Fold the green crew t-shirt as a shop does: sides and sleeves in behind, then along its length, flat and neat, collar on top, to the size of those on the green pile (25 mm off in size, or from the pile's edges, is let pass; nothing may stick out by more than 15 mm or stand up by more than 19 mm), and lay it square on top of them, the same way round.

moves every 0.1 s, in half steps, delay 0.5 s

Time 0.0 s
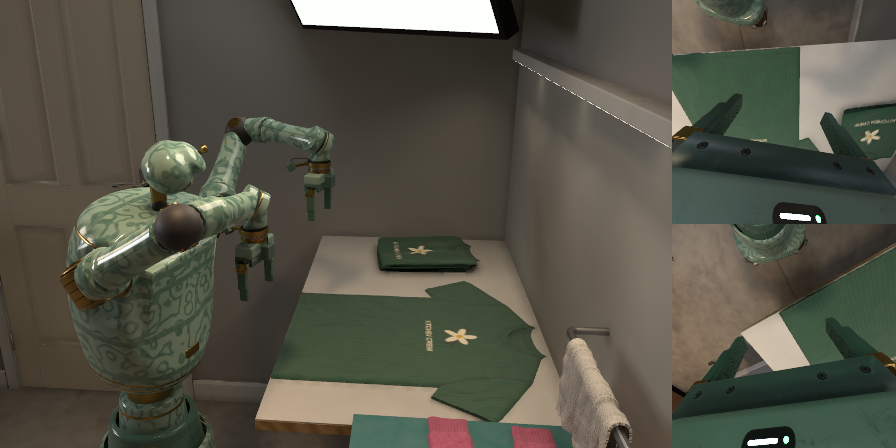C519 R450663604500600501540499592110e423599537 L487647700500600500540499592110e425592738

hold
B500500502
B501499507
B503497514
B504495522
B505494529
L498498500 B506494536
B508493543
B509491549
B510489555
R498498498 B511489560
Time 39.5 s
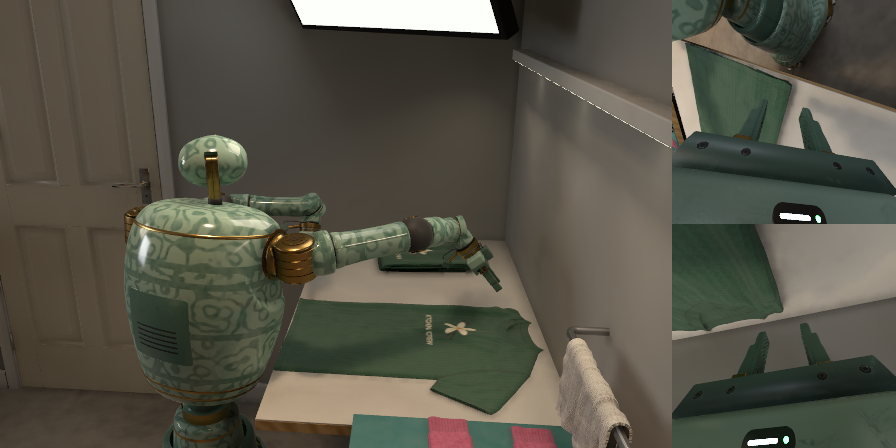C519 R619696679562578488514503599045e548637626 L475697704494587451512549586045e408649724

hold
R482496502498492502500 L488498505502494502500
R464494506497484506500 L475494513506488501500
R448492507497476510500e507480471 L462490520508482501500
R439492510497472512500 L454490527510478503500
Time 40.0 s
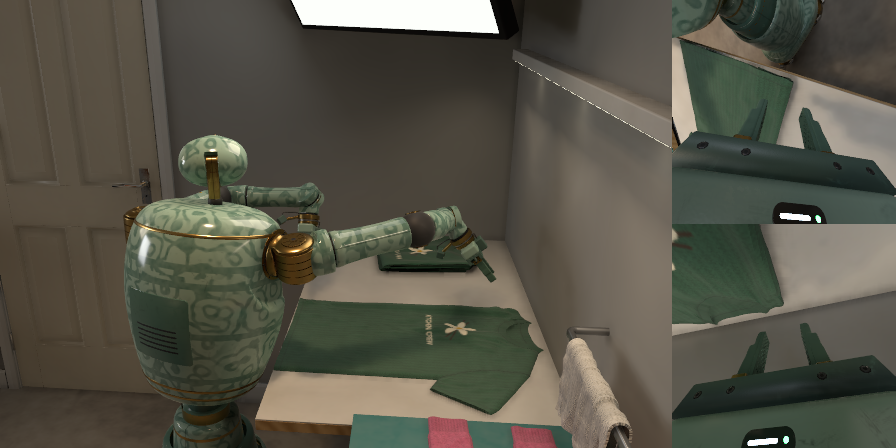C519 R615691679561578488515503599045e549632623 L475691705495591458511542590045e406642726

R435492510495470513500 L453490529511476505500
R435492510495470513500 L453490529511476505500
R435492510495468513500 L452488527511476505500
R435492510495468513500 L452488527513476505500
R435492510493470513500 L452488527513476505500
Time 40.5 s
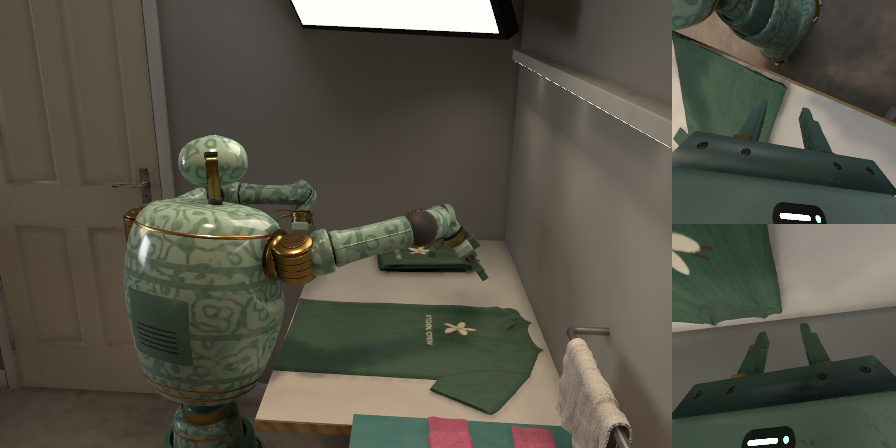C519 R607690681559581495501506600045e550630619 L470690708498592462502538592045e401641728

R435494510493470513500 L454490527510476503500
R435492512495470513500 L455490529510476503500
R435492510495470515500 L453490529511476505500
R435492510495470515500e499490494 L453488529511476505500
R435494510495468513500e500490496 L452488527513478505500
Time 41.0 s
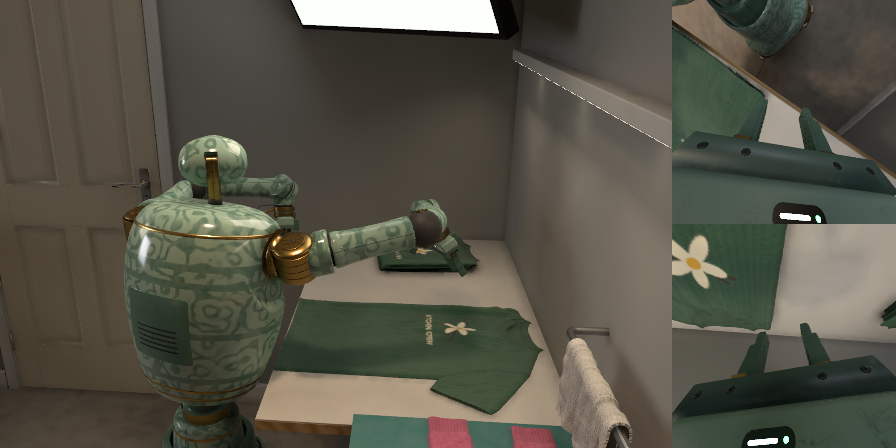C519 R588688684548587507469509595045e551627610 L456687716502596473477527594045e383634733

R435492512495468513500 L452490527513478505500
R435492512495470513500 L453490529511476505500
R435492510495470513500 L455488529511476505500
R435492510495470513500 L454488527513476505500
R435494510493468513500 L452488527512476503500
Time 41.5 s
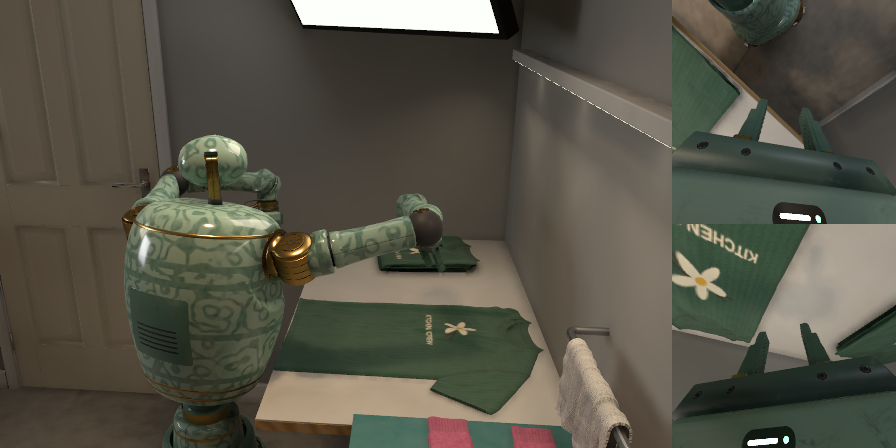C519 R570686687535593515443508581045e551625607 L444685724503599483456516588045e370629734

R433494511493468513500 L452490527510476503500
R431494511495470513500 L454492527509476505500
R427496511495470509500 L456494524509476505500
R417500510494468505500 L462496522504478502500
R408504509494468503500 L464498520502478500500
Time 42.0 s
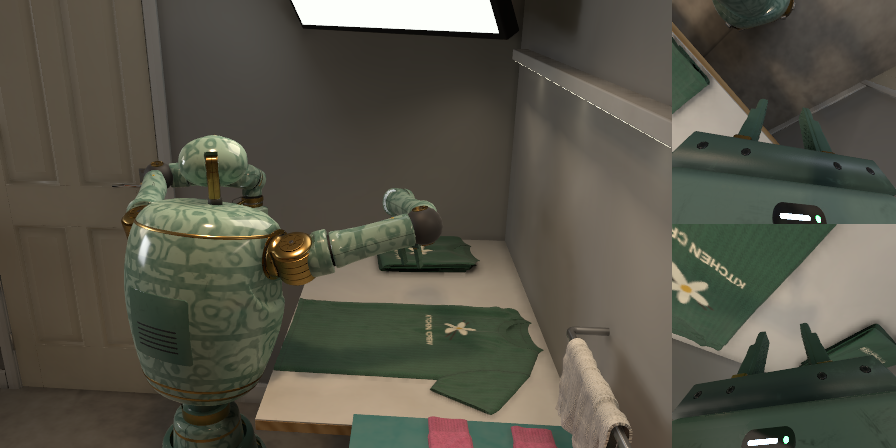C519 R553684690519596518421504561045e551624609 L431682731502600495437505577045e358625732

R406506507494468501500 L466500517500476500500
R404506507494468501500e484484546 L468502517500476502500
R406506507494468501500 L468502517500476500500
R406506507494468501500 L466502517500476500500
R404508507494468501500 L466502517500476500500
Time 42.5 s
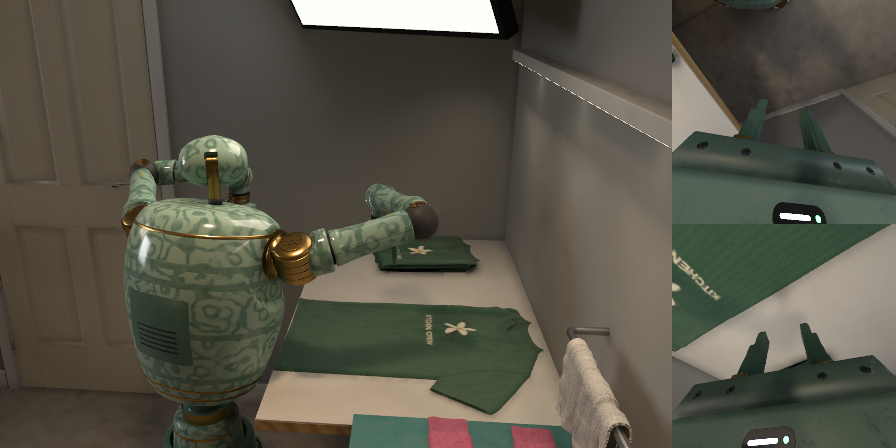C519 R532684693508598517407501536045e549623615 L420681737501600500421500562045e349623730

R406506509494468501500 L468500517500476500500
R406506509494468501500 L468500517500476500500
R404506507494466501500 L466502517500478500500
R404506507494468501500 L466502517502478500500
R406506509494468501500 L466500519502476502500
